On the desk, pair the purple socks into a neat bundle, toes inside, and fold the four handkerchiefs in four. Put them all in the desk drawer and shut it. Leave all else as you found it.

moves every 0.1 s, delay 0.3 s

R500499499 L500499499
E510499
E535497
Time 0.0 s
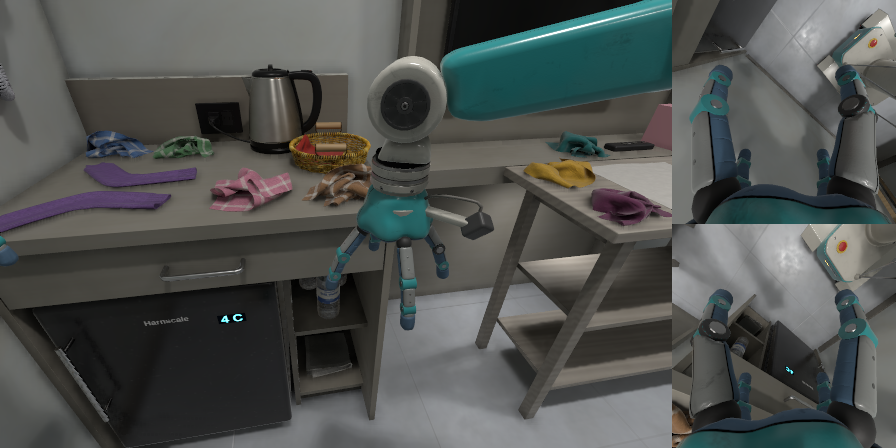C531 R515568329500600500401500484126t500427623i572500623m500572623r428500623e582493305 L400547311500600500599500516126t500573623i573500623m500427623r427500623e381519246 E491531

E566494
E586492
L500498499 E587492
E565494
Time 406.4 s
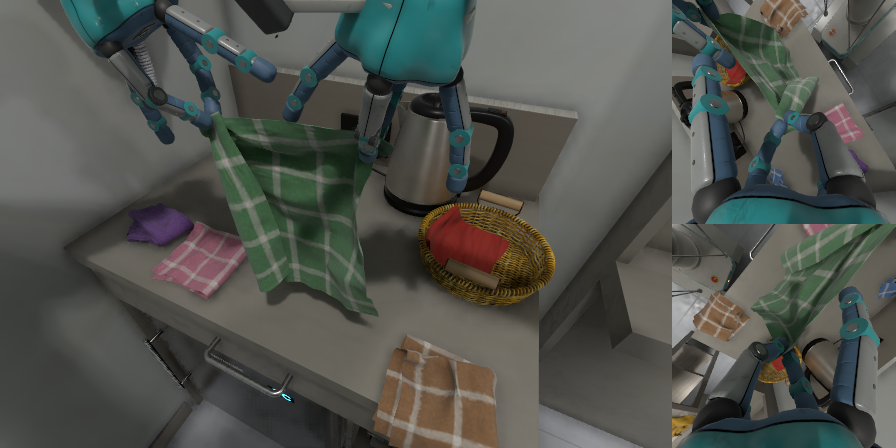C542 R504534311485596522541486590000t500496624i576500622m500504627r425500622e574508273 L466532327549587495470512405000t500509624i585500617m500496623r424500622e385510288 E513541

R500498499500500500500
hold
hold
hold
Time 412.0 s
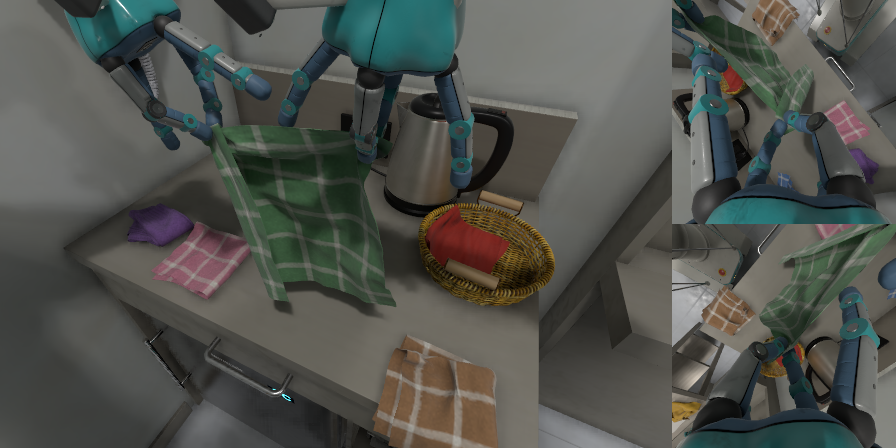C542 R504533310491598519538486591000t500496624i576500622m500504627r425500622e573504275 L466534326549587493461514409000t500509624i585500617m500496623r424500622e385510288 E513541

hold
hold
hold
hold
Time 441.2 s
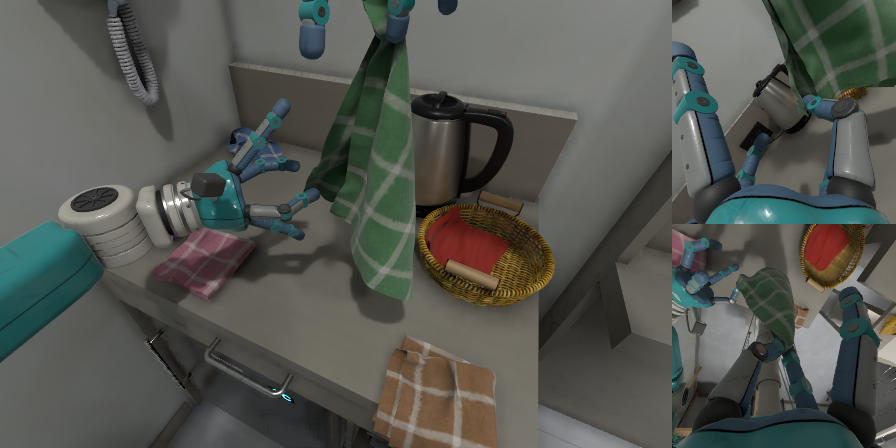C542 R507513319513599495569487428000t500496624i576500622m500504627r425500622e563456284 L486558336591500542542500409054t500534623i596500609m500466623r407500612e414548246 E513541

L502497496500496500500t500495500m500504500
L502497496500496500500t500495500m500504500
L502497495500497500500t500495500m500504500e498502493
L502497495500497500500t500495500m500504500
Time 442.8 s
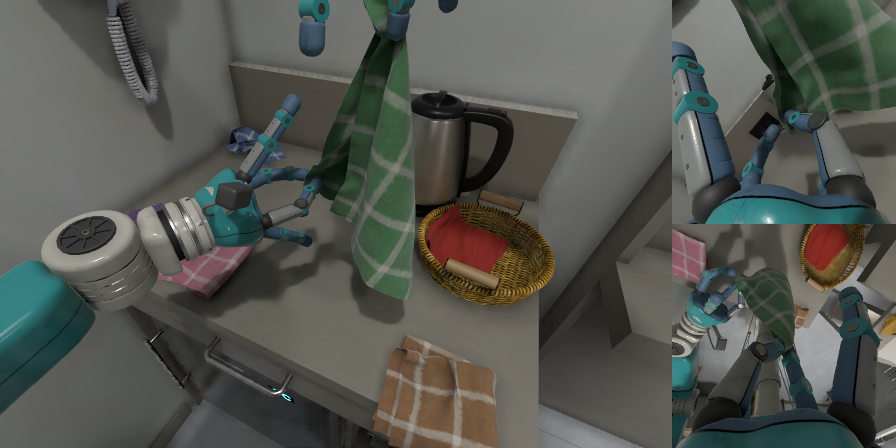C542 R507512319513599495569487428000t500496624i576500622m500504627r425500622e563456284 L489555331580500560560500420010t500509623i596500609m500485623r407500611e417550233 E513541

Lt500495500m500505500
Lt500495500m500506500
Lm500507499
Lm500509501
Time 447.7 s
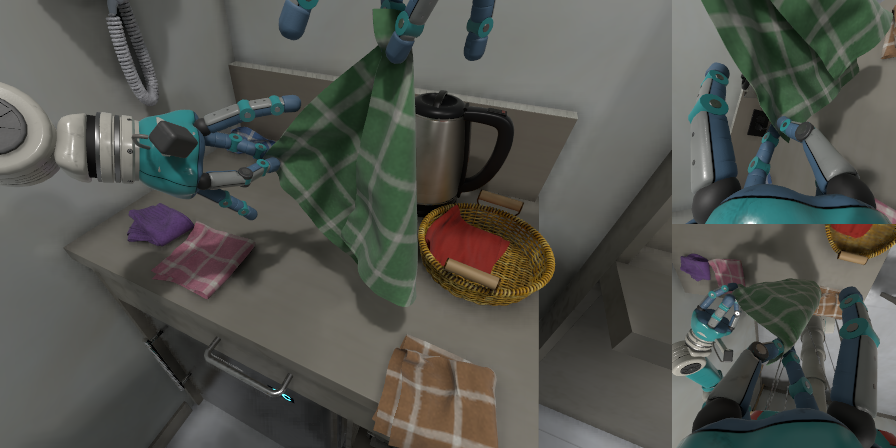C542 R508515313478598501539510408000t500496624i576500622m500504627r425500622e586461281 L478548329583537542536521409000t500499623i576500622m500490626r417500619e395542248 E513541

R500503494502509509500 L491492498500506511500
R500504493502509508500 L492492498500506511500
R500505494501509508500 L493492498500506511500
R500505494501509509500 L493493498500506511500
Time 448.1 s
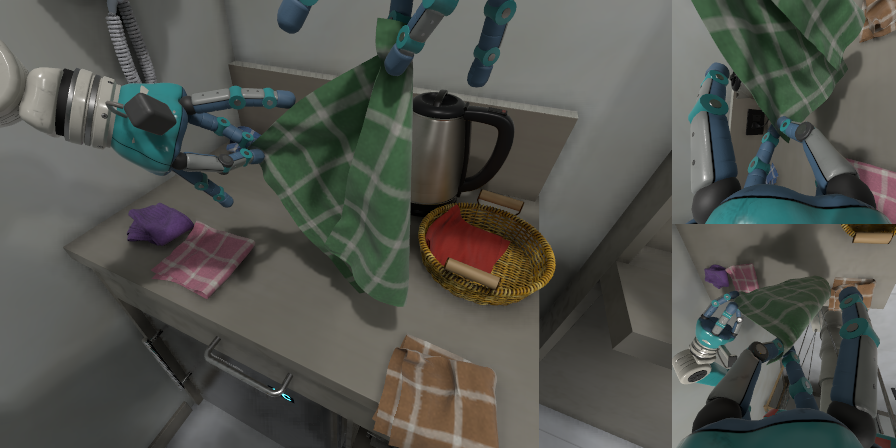C542 R508516311465593507524516404000t500496624i576500622m500504627r425500622e594464279 L475545329579551535524527407000t500499623i576500622m500490626r417500619e389537255 E513541

R500505494501510509500 L492493498500506512500
R500506494501510509500 L492493498500505512500
R499507495502509508500 L493493498500505511500
R499507495502509508500 L493493498500506511500
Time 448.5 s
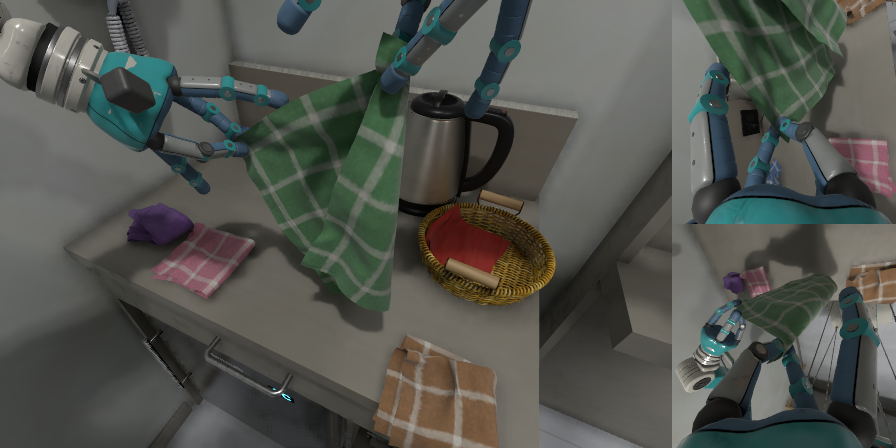C542 R508518309454588514508520402000t500496624i576500622m500504627r425500622e600469276 L471542328572564528510530405000t500499623i576500622m500490626r417500619e386531263 E513541

R499506495501509509500 L493493497500506511500
R499507495501509509500 L494493497500506511500
R499508495501509509500 L494494497500506511500
R499508494501509509500 L493494498500506511500
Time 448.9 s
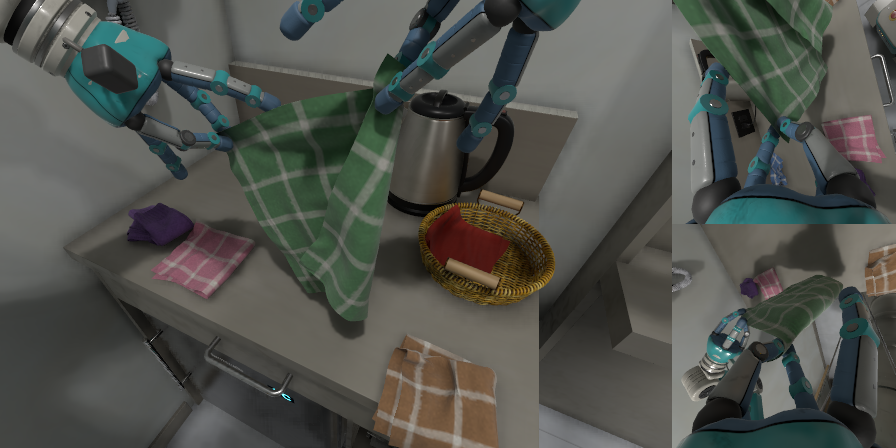C542 R507522307446581523491522403000t500496624i576500622m500504627r425500622e605475272 L467540327561576522497531405000t500499623i576500622m500490626r417500619e383525271 E513541

R499508494502509508500 L493494497500505511500
R498508495502510508500 L494494497500505511500
R498508495501510509500 L494494497500506511500
R498509495501509509500 L494494497500506511500
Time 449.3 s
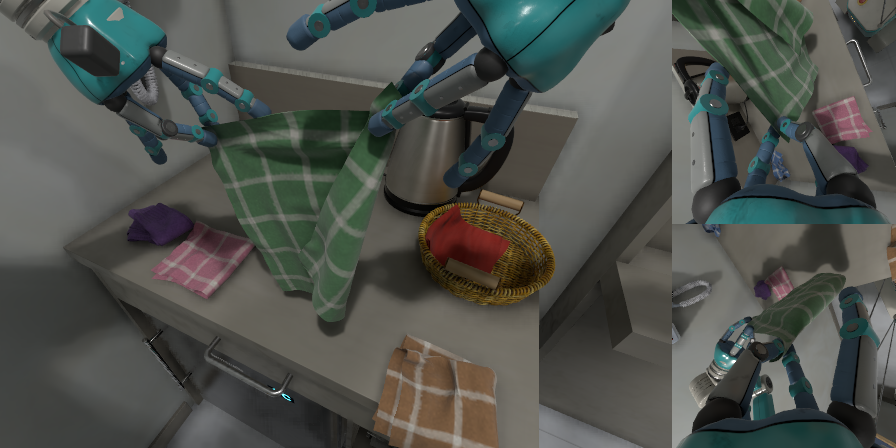C542 R506525305439572532474520405000t500496624i576500622m500504627r425500622e609484268 L464538326549585517483529406000t500499623i576500622m500490626r417500619e383519278 E513541

R498509495502509509500 L495494497500506511500
R498509494502509508500 L495494497501506511500
R498509495501509508500 L495495497501505511500
R498508496501508507500 L495495497500504510500
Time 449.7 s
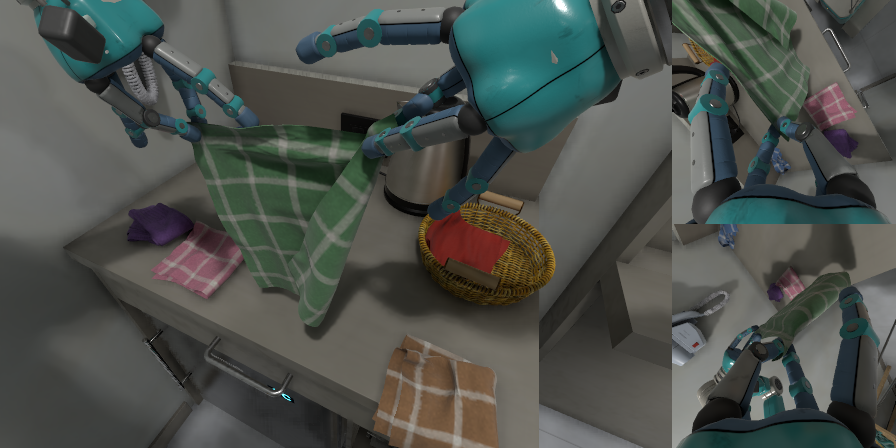C542 R506529303436565541460518410000t500496624i576500622m500504627r425500622e611496263 L462536325538592514472526407000t500499623i576500622m500490626r417500619e384513284 E513541

R498507497501506506500 L496496497500504508500
R499504497501505504500 L497497498500503505500e500490506
R500501498 L498497499500501503500
R500500499
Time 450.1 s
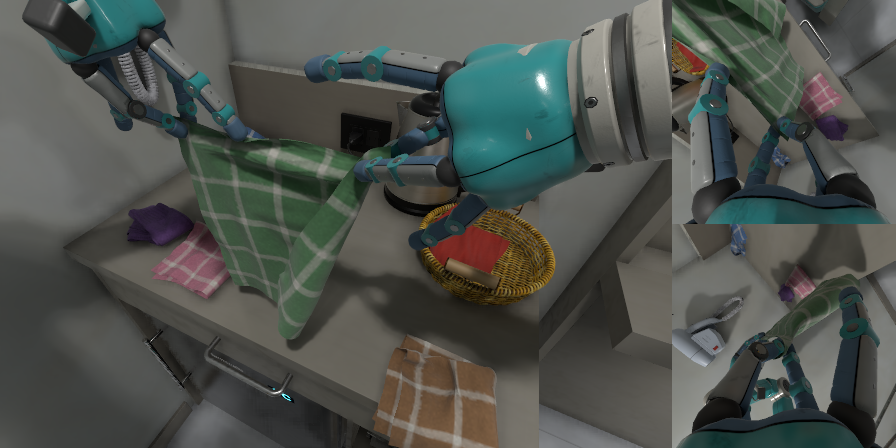C542 R504533302434556551447513416000t500496624i576500622m500504627r425500622e610510255 L459534324523597512461521410000t500499623i576500622m500490626r417500619e386509289 E513541

R501500499500500500500
R501499499
L500499499
hold
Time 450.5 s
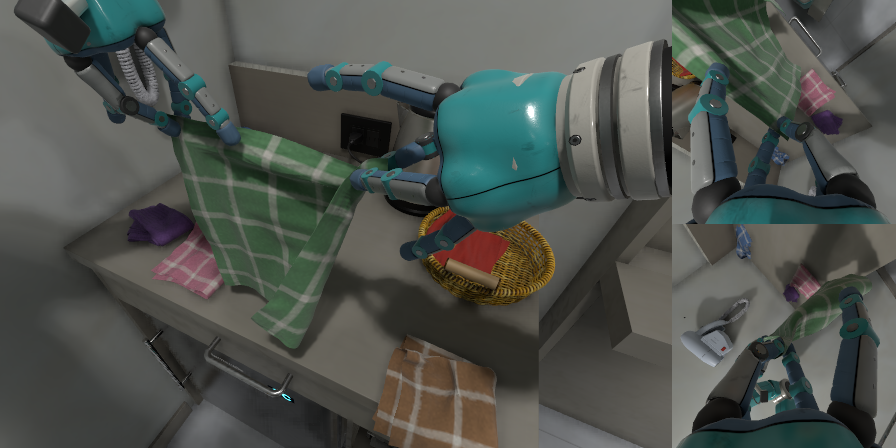C542 R504535301435552555441511420000t500496624i576500622m500504627r425500622e609515252 L458534324516598512457518412000t500498623i576500622m500490626r417500619e386506291 E513541

hold
hold
hold
hold
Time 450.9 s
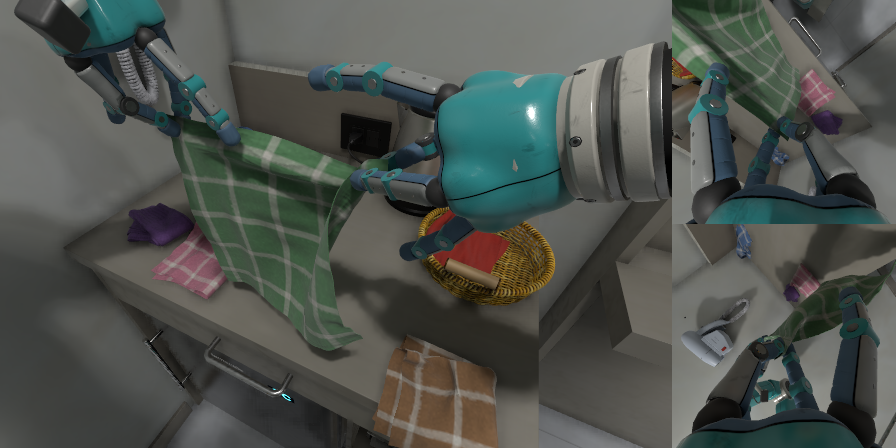C542 R504535301434551555441511420000t500496624i576500622m500504627r425500622e609515252 L458534323516598511457518412000t500498623i576500622m500490626r417500619e386506291 E513541

hold
hold
hold
hold
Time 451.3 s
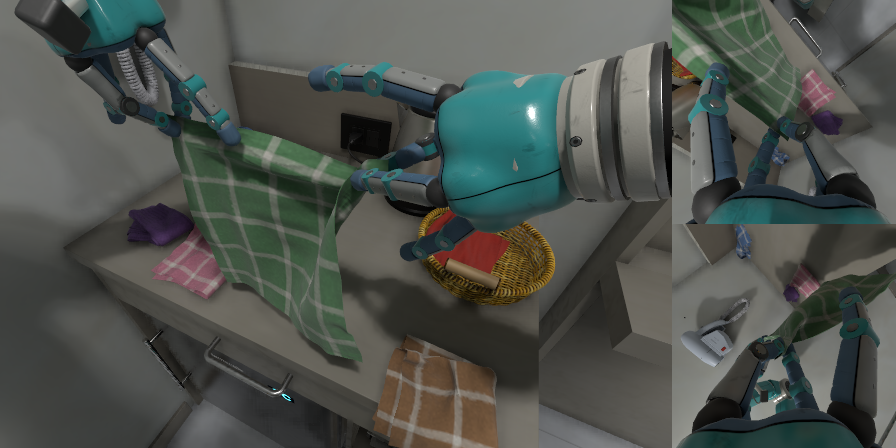C542 R504535301434551555441511420000t500496624i576500622m500504627r425500622e609515252 L458534323516598511457518412000t500498623i576500622m500490626r417500619e386506291 E513541

hold
hold
R500499499
hold
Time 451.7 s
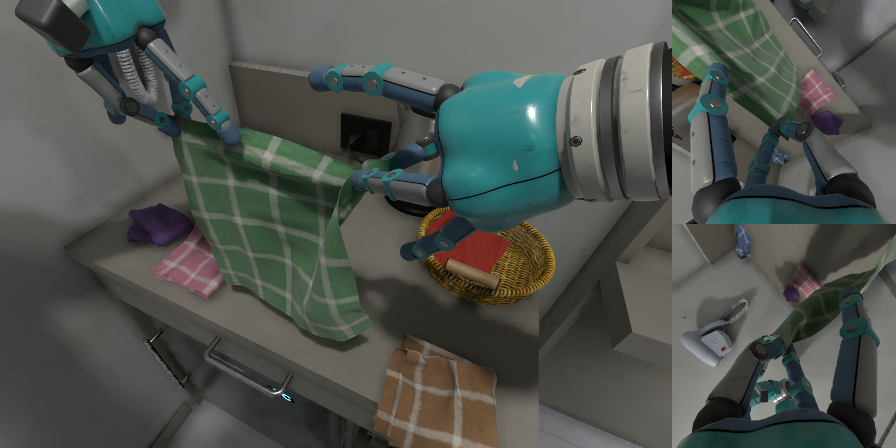C542 R504535301434552555441511420000t500496624i576500622m500504627r425500622e609515252 L458534323517598511457518412000t500498623i576500622m500490626r417500619e386506291 E513541

hold
hold
hold
hold
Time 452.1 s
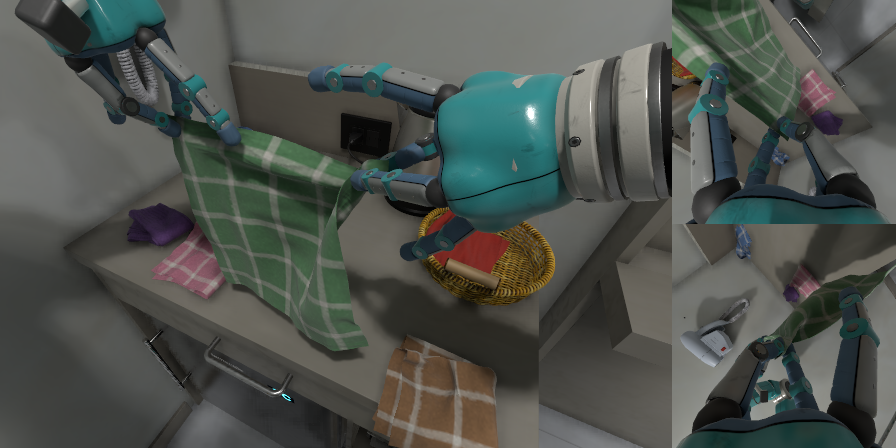C542 R504535301434552555441511420000t500496624i576500622m500504627r425500622e609515252 L458534323517598511457518412000t500498623i576500622m500490626r417500619e386506291 E513541

hold
hold
hold
hold
